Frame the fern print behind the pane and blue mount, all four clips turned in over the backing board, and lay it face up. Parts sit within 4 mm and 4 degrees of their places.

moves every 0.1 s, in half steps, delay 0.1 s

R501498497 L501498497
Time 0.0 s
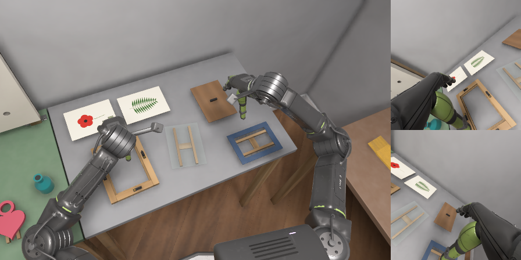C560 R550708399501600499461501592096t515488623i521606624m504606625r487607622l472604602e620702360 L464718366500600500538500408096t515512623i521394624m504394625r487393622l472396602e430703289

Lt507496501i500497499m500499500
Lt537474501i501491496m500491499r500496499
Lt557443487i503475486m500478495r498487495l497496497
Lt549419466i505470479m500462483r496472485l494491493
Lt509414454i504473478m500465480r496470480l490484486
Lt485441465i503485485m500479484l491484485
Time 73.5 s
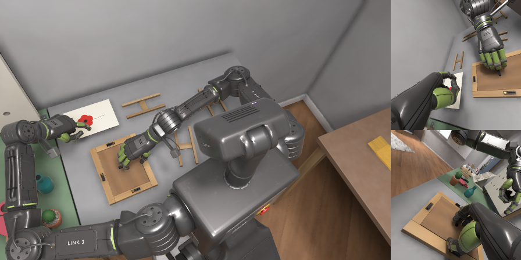C560 R468767369483598491412480457042t515518624i521575625m504575625r488576622l472577610e557721432 L419743379504600504442505419000t533422595i529390621m505460564r490462558l478463555e417714289

R504450500
R503446501
R503456501
R502474499
hold
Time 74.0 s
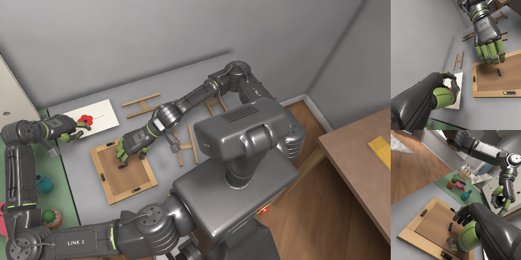C560 R468756369482598491412480457042t515518625i521575625m504575625r488576622l472577610e556715433 L419743379504600504442505419000t533422595i529390621m505460564r490462558l478463555e417714289

hold
hold
Rt505502500i500504500m500501500
Rt529517497i501520499m500512502r500505500l500501500
Rt549538485i503541492m500534502r498523500l497510498
Rt546556468i505555478m500557491r497544494l493523493
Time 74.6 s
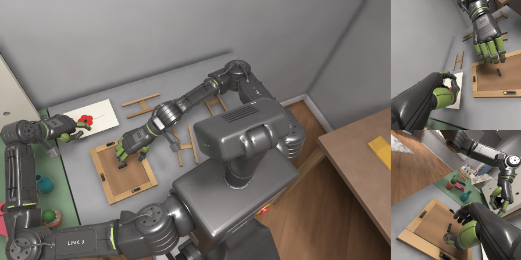C560 R468756369482598491412480457045t545534622i522597624m504591628r487584623l472580609e556715433 L419743379504600504442505419000t533422595i529390621m505460564r490462558l478463555e417714289

Rt518563457i504544475m500557479r496555480l490535483
Rt491551462i502522483m501537480r497542478l491534478
Rt488527479i501509490l495520485
Rt493507495i501503497m500502498
Rt499495507i501496505m500475515r500493505l500499501
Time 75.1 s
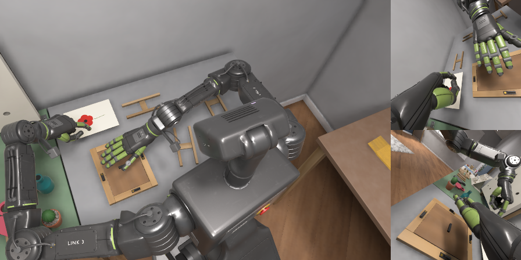C560 R468756369482598491412480457028t561602575i527642598m504648608r483643600l461622587e556715433 L419743379504600504442505419000t533422595i529390621m505460564r490462558l478463555e417714289

Rt493488515i502481517m500420512r503445521l503476515
Rt483483516i502475519m501398472r506403496l511434510
Rt475484511m501427440r506412454l516421476
Rt481488508i501489506m501474448r502454442l511447453
Rt491494502i500491504r501491465l507484462
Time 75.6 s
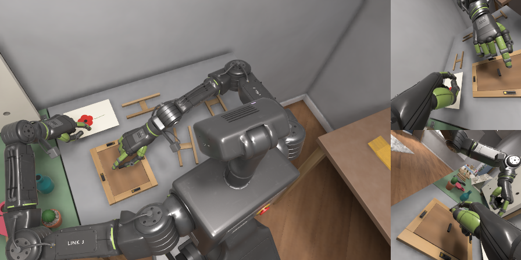C560 R468756369482598491412480457000t536581595i529616619m505539570r489536573l476537572e556715433 L419743379504600504442505419000t533422595i529390621m505460564r490462558l478463555e417714289

Rt498498500m500501494r501500490l503500483
Rt500498499r500501495
R509498504503506486500r500501496l501501497 L513526509498510501500
R522502512513518464500t499499500r500500498 L531576523495526503500
R529504517516526447500r500501499e444438486 L540602529494534506500
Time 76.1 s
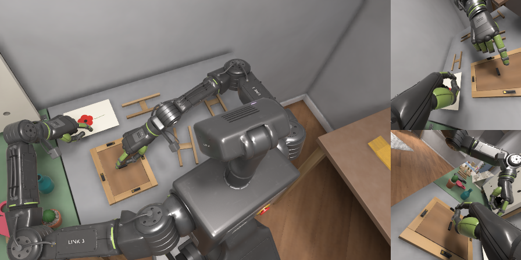C560 R471757371499600497407498464000t533578595i529610621m505540564r490537560l478538555e553711433 L423753382503600501433503426000t533422595i529390621m505460564r490462558l478463555e417717292

R533506519519528441500e437434478 L534588524494530506500
R531504516518524449500e445446476 L521554515498520504500
R526502512515518460500e457468477 L514524508498510501500
R518502510509512473500e474480485 L508508502498504501500
R510500505505506485500e485492491
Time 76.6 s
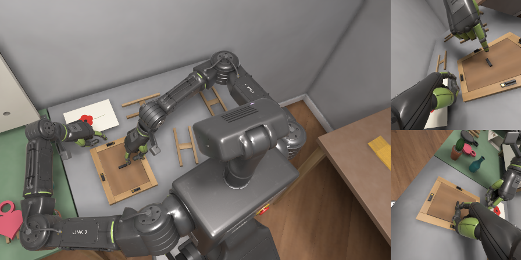C560 R479758375535593506408536482000t533578595i529610621m505540564r490538559l478538554e541699428 L426764385500600499424500436000t533422595i529390621m505460564r490462558l478463555e419722299

Re492500495
R502498499
hold
hold
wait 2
R504516500
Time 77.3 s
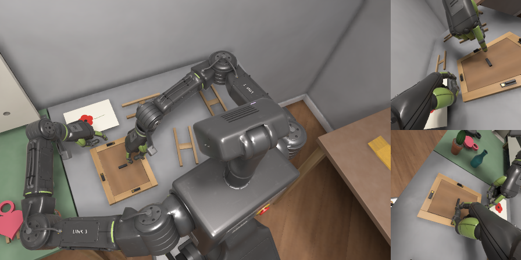C560 R479758375538592507409538483000t533578595i529610621m505540564r490538559l478538554e540699427 L426764385500600499424499436000t533422595i529390621m505460564r490462558l478463555e419723299

R504534500500502500500 L503500501
R506538499 L502514499
R507532500500500500500 L503526498503500501500
R510526501 L504526495
R514532503i500502500 L506516494
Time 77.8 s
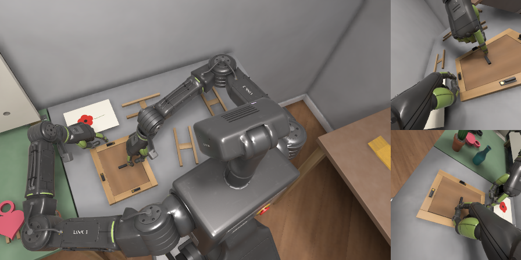C560 R479764375535593506408536483000t533578595i528608622m505540564r490538559l478538554e541704428 L427769384500600500424500436000t533422595i529390621m505460564r490462558l478463555e420724298

R514534503 L507508489
R514536503i501502499 L508502483
R514536503i501503499 L514500477i501501501
Ri501503499 L520500471
L523500476i504501501
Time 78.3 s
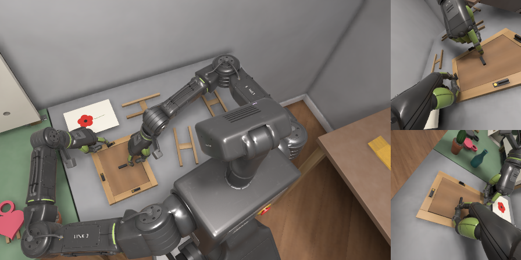C560 R480765375530595504406531483000t533578595i528608622m505540564r490538559l478538554e544705429 L430769379500600501424500435000t533422595i524391622m505460564r490462558l478463555e420724293

Ri501504499 L521500484
L522500493i505499499
L522500498i505499499
Ri502505498 L521502503i506497499
L519500507i506495498
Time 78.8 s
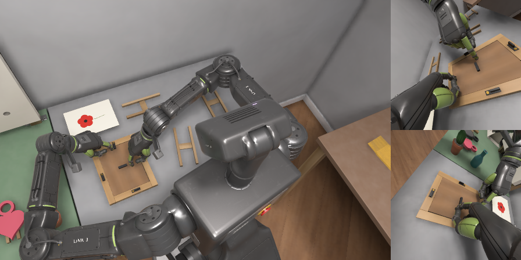C560 R480765375530595504406530483000t533578595i528608622m505540564r490538559l478538554e544705429 L434769378500600501424500435000t533422595i528396623m505460564r490462558l478463555e420724290

Ri502505498 L516500507
L514502508i504490496
Ri502506498 L512504504i504487496
L508504502i504485495
Ri503507498 L495500496i504483494
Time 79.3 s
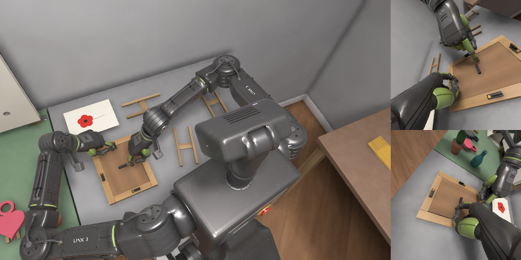C560 R480765375530595504406530483000t533578595i528608622m505540564r490538559l478538554e544705429 L435769378500600501424501435000t533422595i529400624m505460564r490462558l478463555e420725291

L482494490
Ri503507497 L479478489i503485494e494482494
Ri502506497 L481466488498504501500i500493497
Ri502506497 L479474463500524500500i498500500
Ri502506497 L473490434499544498500i497506503
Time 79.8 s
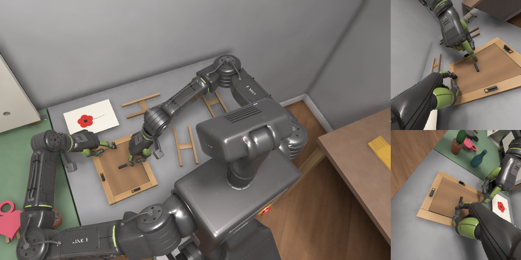C560 R480765375530595504406530483000t533578595i529610621m505540564r490538559l478538554e544706429 L431764373500600500419500441000t533422595i531383618m505460564r490462558l478463555e419721289

L469498420499552498500i498506503
Ri502506498 L470500422499552498500i499505502
Ri502505499 L475500433500546500500
L480502449498536501500
Ri503506498 L489516471497520499500
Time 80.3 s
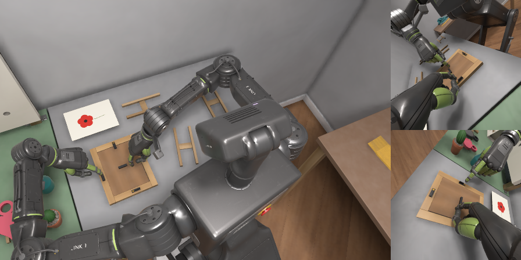C560 R480765375530595504406530483000t533578595i528609622m505540564r490538559l478538554e544705429 L424764355500600501402500480000t533422595i529390621m505460564r490462558l478463555e419718283

Ri503507497 L497530492
L502530503
Ri503506497 L506520506
Ri503508496 L511510507
Ri503507496 L516504511
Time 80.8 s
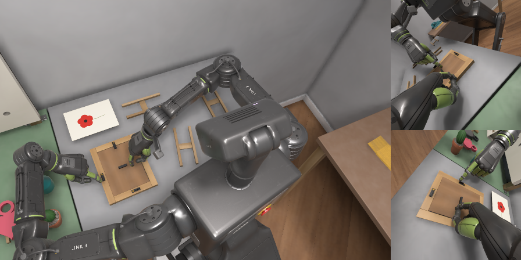C560 R480765375530595504406530483000t533578595i529610622m505540564r490538559l478538554e544705429 L425769354500600500402500482000t533422595i529391622m505460564r490462558l478463555e419720283

L521502515
L524502520i499497499
L518502522i498496499
Ri503508497 L512502523i498495498
L505502523
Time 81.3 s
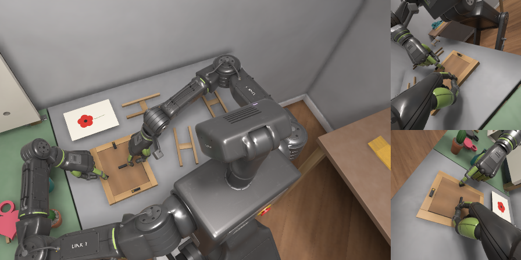C560 R480765375530595504406531483000t533578595i529609620m505540564r490538559l478538554e544705429 L429769358501600500401501483000t533422595i530393622m505460564r490462558l478463555e419722286

L499502524i497494498
L494502525
Ri503508498 L492502524501498502500i496495498
L494500520i495496499
Ri503507498 L495500518i494498499
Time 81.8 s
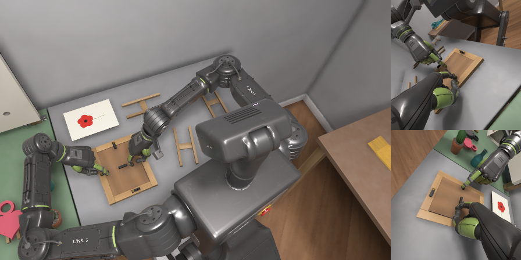C560 R480765375530595505406531483000t533578595i528610622m505540564r490538559l478538554e544705429 L429770362501600499401500484000t533422595i533388620m505460564r490462558l478463555e419723291

Li494499500
Ri503507497 L498498508i491499500e497492499
L504494495i490500501
R507532500 L511490484i489501500
R503522501i503508496 L512476481i492500500
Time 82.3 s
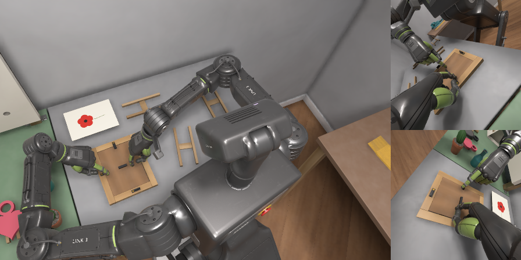C560 R480765375530595504406531483000t533578595i529610622m505540564r490538559l478538554e544705429 L430769360500600500401500484000t533422595i526388621m505460564r490462558l478463555e419722289

R497510499 L507466484i496501500
R492500498 L502476492i503501501
R491488496 Li505502501
R493470497i501504498 Li505501500
R505458504502500499500i500502499 L507494503499500506500
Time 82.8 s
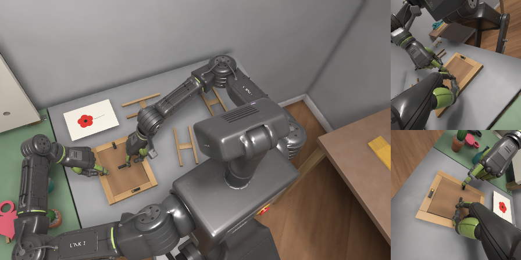C560 R478761375537593506409537483000t533578595i531617618m505540564r490538559l478538554e540703427 L430764358500600500402500482000t533422595i528390621m505460564r490462558l478463555e419720286

R539482532496500524500i499498501e573498541 L521480522495500527500i501500500
R573514563491500546500i498494503e652528570 L534470540492500547500
R577524567490500549500i498494503 L537468543491500550500
R560518550493500538500i499496502 L528476534494500539500
R532512525496500524500 L512486516496500524500
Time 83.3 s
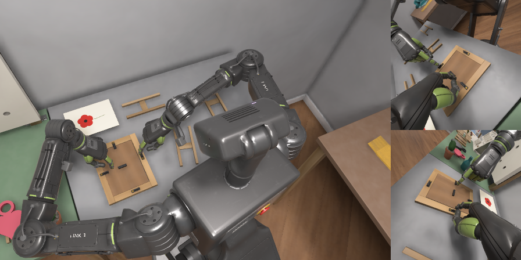C560 R491764387506600500402506482000t533578595i529611621m505540564r490538559l478538554e572709438 L436758367467594494407467484000t533422595i529390621m505460564r490462558l478463555e418718297

R511506507 L504496502
R503502501499500503500 L502498499499500503500
R502498499500500500500
hold
hold
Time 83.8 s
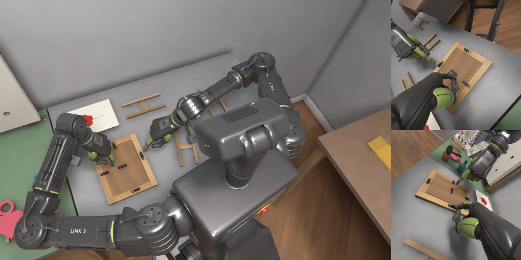C560 R492764388501600499402501482000t533578595i529610622m505540564r490538559l478538554e577710439 L436758367463593493409462484000t533422595i528390621m505460564r490462558l478463555e418718299

hold
R502500499
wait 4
L499518498
R502500499 L497534499500498500500
R499516498 L494538499
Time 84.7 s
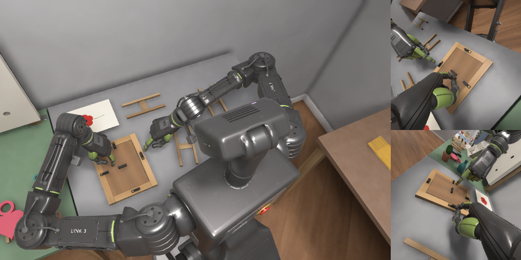C560 R492765388501600499402501482000t533578595i529610622m505540564r490538559l478538554e577710439 L435762367463593493409463484000t533422595i529390621m505460564r490462558l478463555e418719298

R499530498 L494530499
R498528497 L496526498
R493516497501500502500 L493532497
R488508496 L492536495
R480502491 L492538495
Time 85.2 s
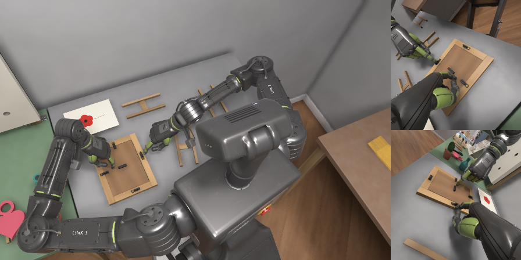C560 R491770387501600500402501482000t533578595i529610622m505540564r490538559l478538554e575715438 L435764367467594494407467483000t533422595i529390621m505460564r490462558l478463555e418720297

R475500487i500501499
R472504482i500503499
R477506479i502506498
R485506476i503507498
R494506475i504508497 Li498500500
